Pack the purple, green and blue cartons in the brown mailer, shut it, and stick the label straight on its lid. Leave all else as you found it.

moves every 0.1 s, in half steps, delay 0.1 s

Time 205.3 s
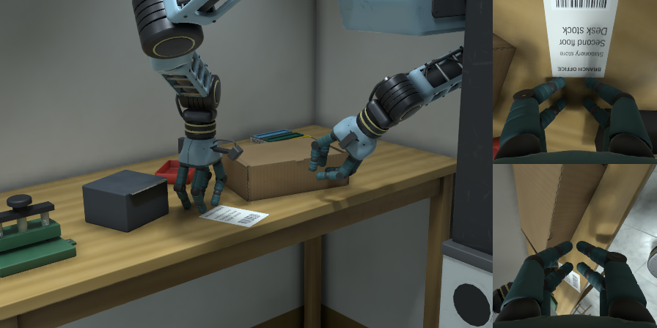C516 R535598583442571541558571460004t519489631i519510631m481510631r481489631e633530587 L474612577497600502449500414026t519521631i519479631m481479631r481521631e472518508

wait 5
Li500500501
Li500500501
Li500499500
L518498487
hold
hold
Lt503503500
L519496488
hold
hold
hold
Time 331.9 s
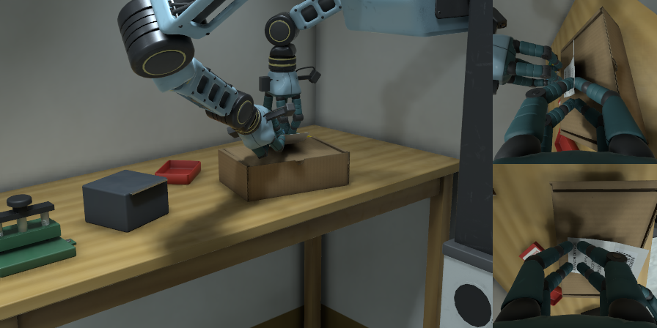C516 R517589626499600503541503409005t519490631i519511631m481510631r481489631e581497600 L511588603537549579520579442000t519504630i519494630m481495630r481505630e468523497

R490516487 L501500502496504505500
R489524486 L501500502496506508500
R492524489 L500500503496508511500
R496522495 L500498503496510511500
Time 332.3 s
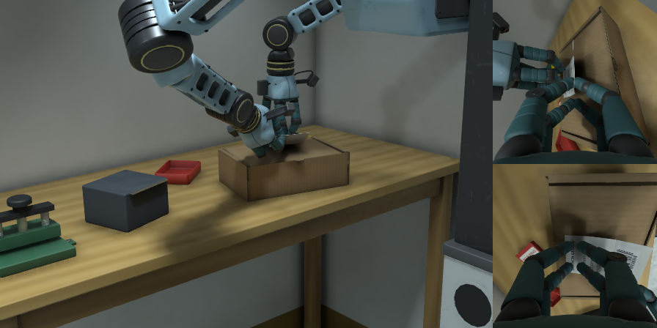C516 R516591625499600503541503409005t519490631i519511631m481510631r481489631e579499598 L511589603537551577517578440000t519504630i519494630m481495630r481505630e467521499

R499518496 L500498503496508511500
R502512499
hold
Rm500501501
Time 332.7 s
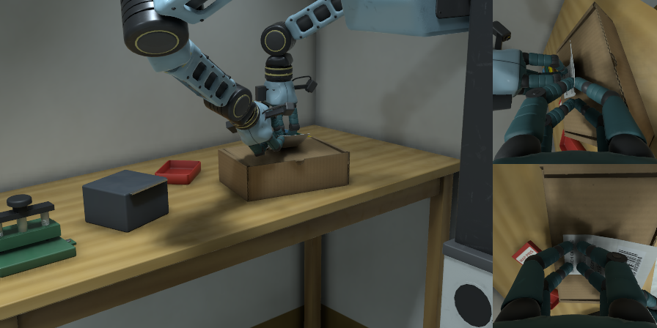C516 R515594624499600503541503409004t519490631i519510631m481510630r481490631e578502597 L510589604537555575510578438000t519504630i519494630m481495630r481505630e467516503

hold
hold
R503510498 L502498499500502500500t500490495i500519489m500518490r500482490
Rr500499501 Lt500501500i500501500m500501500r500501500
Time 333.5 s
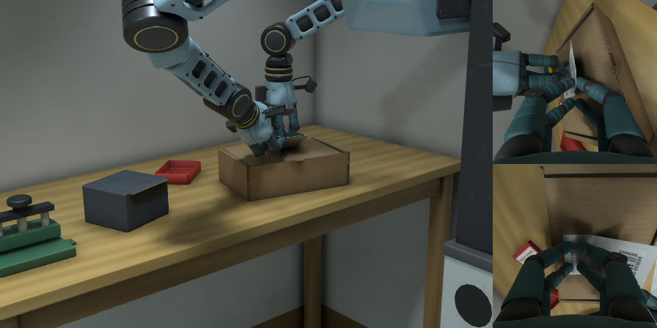C516 R515594624499600503541503409004t519490631i519511631m481510631r481490631e577502597 L510589604538555574509578438000t519507630i519492630m481492631r481508631e466515504

Rm500501501r500499501 Lt500513500i500492501
Lt500509500m500495500
Lt500505500
Rt500498500m500501501 Li500499500
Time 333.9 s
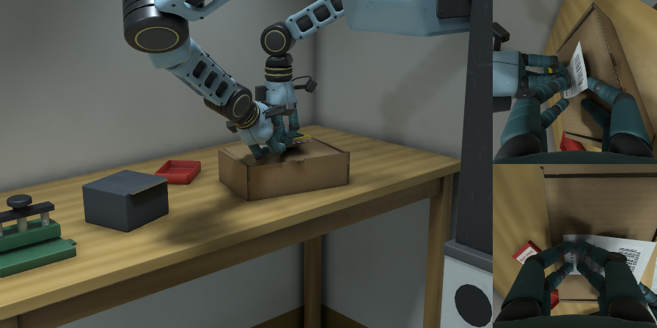C516 R515594624499600503541503409004t519490631i519510631m481510631r481490631e577502597 L510589604538555574509578438024t519522631i519482631m481482631r481518631e467515504

Lt500501500
L501500494t500499500
L502500493t500497500
Rm500502501r500498501 L504500489t500497500
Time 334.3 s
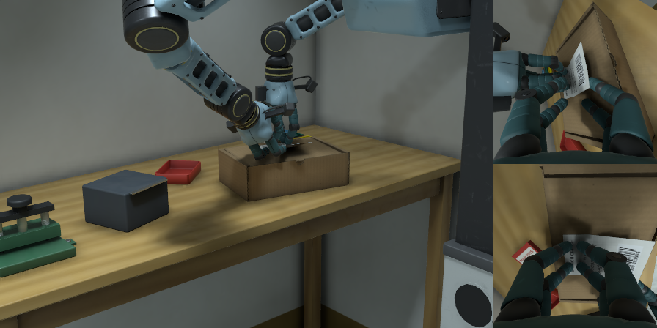C516 R515594624499600503541503409006t519489631i519510631m481510631r481490631e577502597 L510589604538555574509578438027t518524631i519481631m481481631r481519631e467516504

L504498489t500497500
L504498489t500497500
Rt500500501 L503498490
L503498490
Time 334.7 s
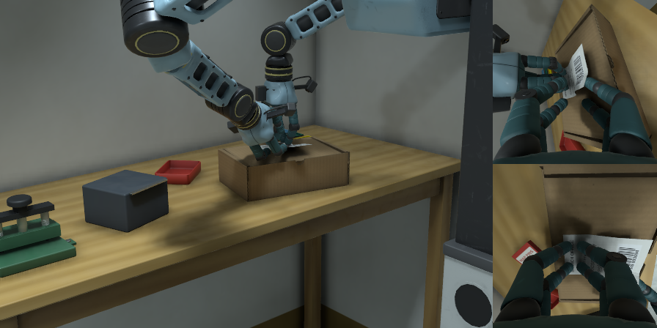C516 R515594624499600503541503409006t519488631i519510631m481510631r481490631e577502597 L511589603538555574509578438023t518520631i519481631m481481631r481519631e466517502

Rt500501500 L503498490t501499500
hold
hold
Lt500501499
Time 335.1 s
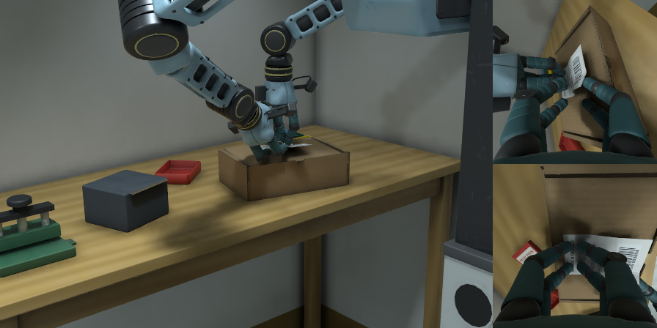C516 R515594624499600503541503409005t519489631i519511631m481510631r481490631e577502597 L511589602538555574509578438021t518518631i519481631m481481631r481519631e466518501

Lt500501500
Rr500498501
Ri500501500
hold
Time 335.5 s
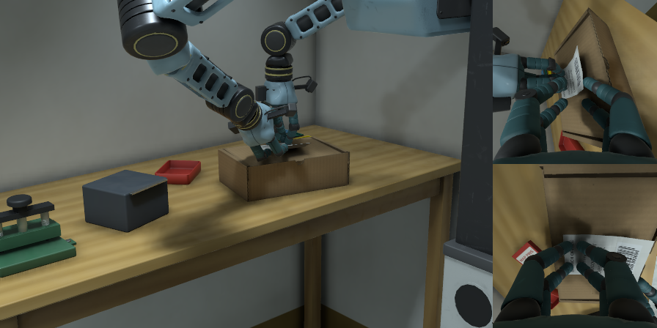C516 R515594624499600503541503409005t519489631i519510631m481510631r481490631e577502597 L511589602538555574509578438022t519519631i519481631m481481631r481519631e466517501

Rm500503501 L498500504
hold
Rr500497501
hold
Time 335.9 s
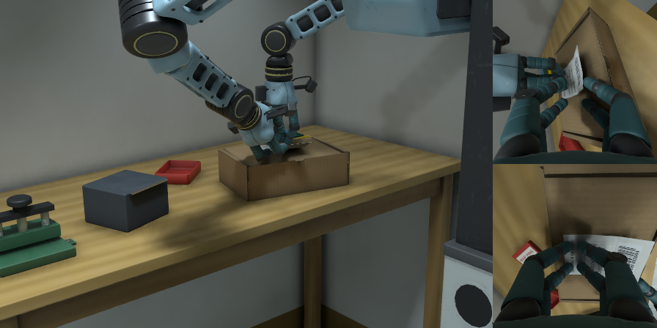C516 R515594624499600503541503409005t519489631i519511631m481510631r481490631e577502597 L511589602538555574509578438022t519519631i519481631m481481631r481519631e466517502

hold
L506500485
L512498469
L510494453
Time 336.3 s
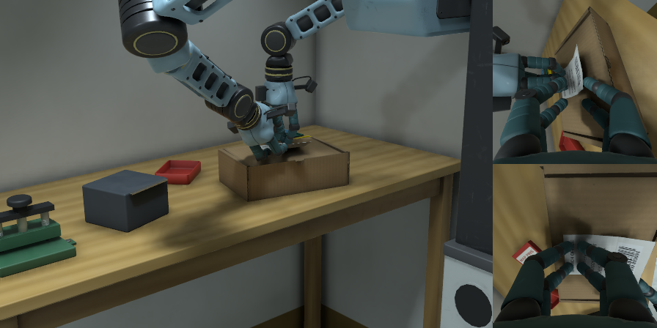C516 R515594624499600503541503409005t519490631i519511631m481510631r481490631e577502597 L511589602538555574509578438022t519519631i519481631m481481631r481519631e466517501

R503508498 L501488444
R502496496 L473478438
R504482492i500500501e502480509 L447466432
R511478472r500497501 L421458434
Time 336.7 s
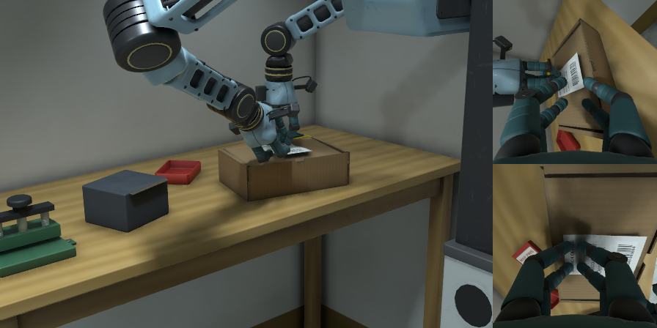C516 R515594624499600503541503409005t519490631i519511631m481511631r481490631e578502597 L511587593538555574509578438022t519519631i519481631m481481631r481519631e463520491

R520480450i500499500m500499500r500500499 L409452438
R523498440r500502499 L406450445
R521516454m500498499 L412454453
R511526474 L428462464
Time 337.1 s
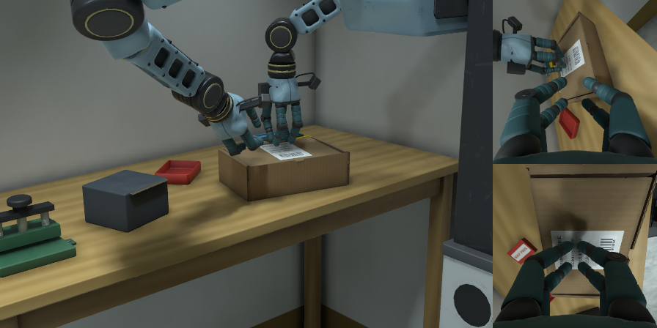C516 R517591618499600504541504409005t519490631i519511632m481512632r481488631e581496600 L496579582538555574509578438022t519519631i519481631m481481631r481519631e453505482

R506526488 L446474475
R502516496 L469486486
L486494495
Ri500501500
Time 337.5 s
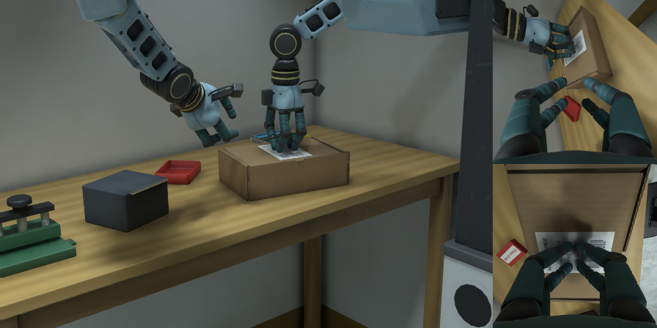C516 R518594615499600503541504409004t519489631i519510631m481510631r481489631e582497600 L486574577538555574509578438022t519519631i519481631m481481631r481519631e450493481

R502508499
R503496498
R505484494m500501501
R514478475e513472510
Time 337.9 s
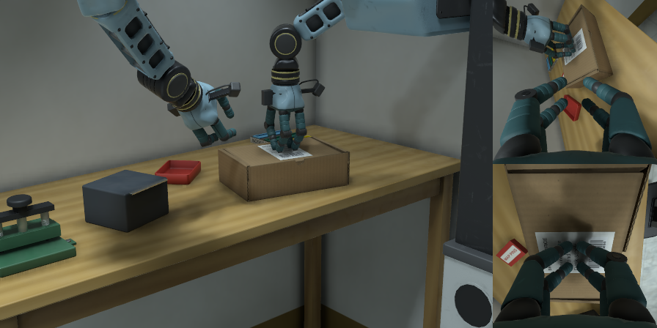C516 R518594615499600503541504409005t519489631i519510631m481510631r481489631e582497600 L485574577538555574509578438022t519519631i519481631m481481631r481519631e450492482

R524478455e515468514
R526498448e512482509
R522516459m500499500e504500502
R513526478
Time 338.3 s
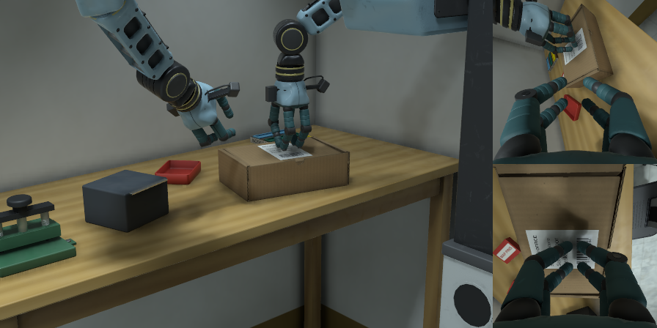C516 R521591609499600504541504409005t519490631i519511631m481511632r481489631e584492602 L485574577538555574509578438022t519519631i519481631m481481631r481519631e450492481

R507524490
R502516496
hold
Rm500501500
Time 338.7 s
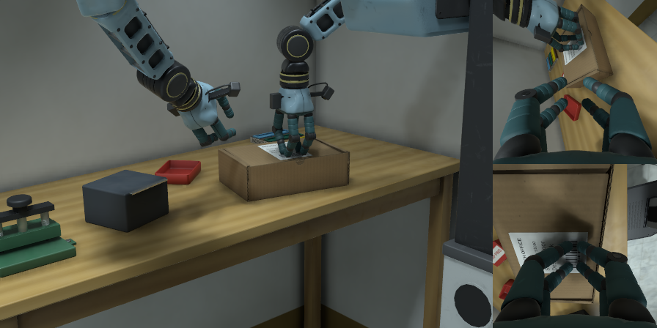C516 R522594606499600503541504409005t519489631i519511631m481510631r481489631e584493602 L485574577538555574509578438022t519519631i519481631m481481631r481519631e450492481

hold
hold
hold
R502496499t500493501i500507501m500508501r500493501 Lt500506500i500494500m500494500r500506500
R502478496t500478500i500521500m500523500r500478500 Lt500514500i500486500m500486500r500514500
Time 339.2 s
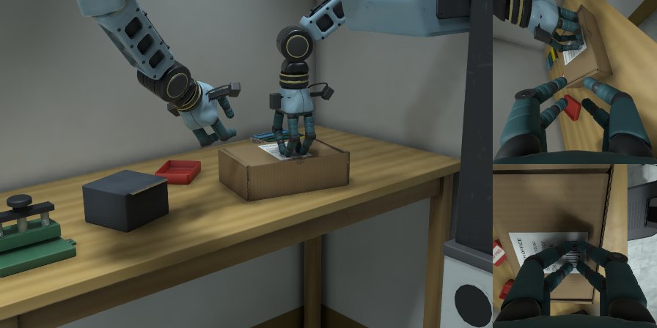C516 R522594606499600504541504409005t519489631i519511631m481510630r481490631e584494602 L485574577538555574509578438022t519519631i519481631m481481631r481519631e450492482

R506448498t500474499i500529499m500530499r500470499
R516422498t500482499i500518499m500518499r500482499 L503498498m500491500
R541412502t500495500i500507500m500506500r500494500e548438524
R562416506i500499500m500499500e565438524
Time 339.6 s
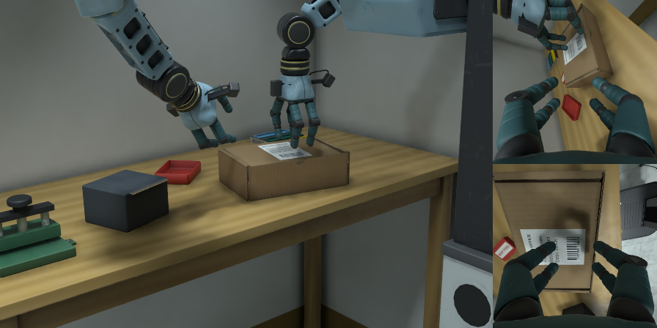C516 R523586606499600503541504409054t519465631i519535631m481535631r481465631e587489604 L485574577538555574509578438048t519533631i519468631m481468631r481532631e450492481

R576426511t500502500e578446521
R574438512r500501500e586470518
R563454510t500501500e574486512
R546466508
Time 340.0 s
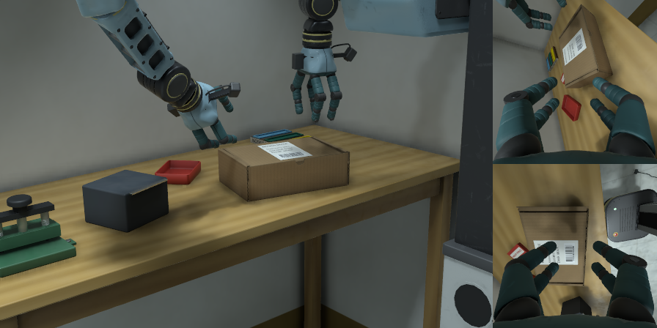C516 R535573608498600504541504409051t519467631i519533631m481534631r481466631e600479608 L485574577538555574509578438049t519533631i519467631m481467631r481533631e450492481

R526480505
hold
R503498498
hold
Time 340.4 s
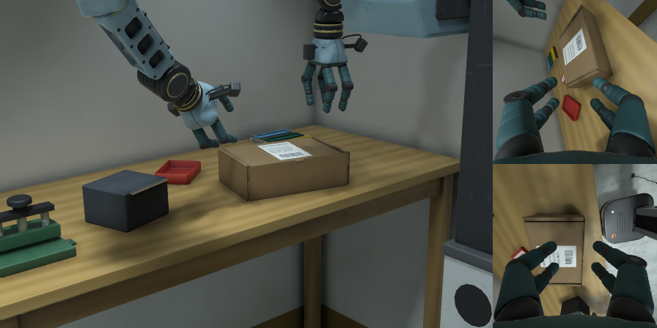C516 R539570609499600503541503409050t519467631i519533631m481534631r481467631e607478609 L485574577538555574509578438049t519533631i519467631m481467631r481533631e450492481

hold
hold
hold
L503498498
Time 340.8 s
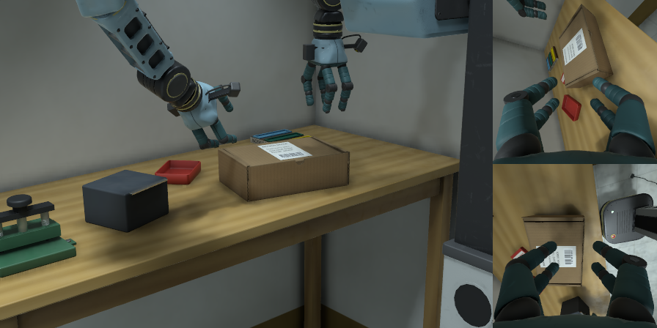C516 R539570609499600503541503409050t519467631i519533631m481534631r481467631e607478609 L485574577538555574509578438049t519533631i519467631m481467631r481533631e450492481

hold
L503498498
hold
hold
